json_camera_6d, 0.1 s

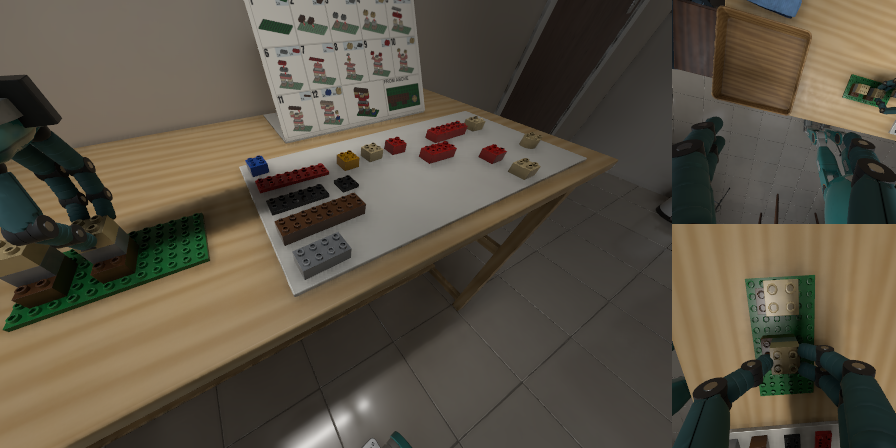R -267 1 238, -4 69 72, -45 -66 60, 25, tips 0 -20 145, 12 22 146, -12 22 146. L -522 -36 -139, 0 70 72, 78 -45 44, 126, tips 0 75 145, 12 -74 147, -12 -74 147. Base. Head -39 46. Camera 999, 0 -70 -72
{"right": {"position": [-0.267, 0.001, 0.238], "rotation": [-0.892, 0.299, -0.340, -0.451, -0.657, 0.604], "gripper": 0.025, "thumb": [0.000, -0.020, 0.145], "index": [0.012, 0.022, 0.146], "middle": [-0.012, 0.022, 0.146]}, "left": {"position": [-0.522, -0.036, -0.139], "rotation": [-0.629, -0.559, 0.540, 0.778, -0.451, 0.438], "gripper": 0.126, "thumb": [0.000, 0.075, 0.145], "index": [0.012, -0.074, 0.147], "middle": [-0.012, -0.074, 0.147]}, "base": [0.000, 0.000, 0.000], "head": [-0.679, 0.798]}

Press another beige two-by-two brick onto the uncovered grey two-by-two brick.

{"right": {"position": [-0.265, 0.005, 0.242], "rotation": [-0.892, 0.303, -0.336, -0.451, -0.654, 0.608], "gripper": 0.011, "thumb": [0.000, 0.001, 0.136], "index": [0.012, 0.005, 0.140], "middle": [-0.012, 0.004, 0.140]}, "left": {"position": [-0.522, -0.036, -0.139], "rotation": [-0.629, -0.559, 0.540, 0.778, -0.451, 0.438], "gripper": 0.126, "thumb": [0.000, 0.075, 0.145], "index": [0.012, -0.074, 0.147], "middle": [-0.012, -0.074, 0.147]}, "base": [0.000, 0.000, 0.000], "head": [-0.677, 0.798]}
